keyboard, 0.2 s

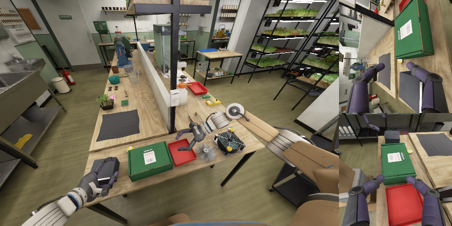R 51 510 352, -78 62 -10, -13 0 99, 50, tips 0 -34 146, 0 33 146. L -246 510 226, 26 51 82, 17 81 -55, 50, tips 0 34 146, 0 -33 147. Base. Camera 1571, 0 65 76, 100 0 0

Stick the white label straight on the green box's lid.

esc
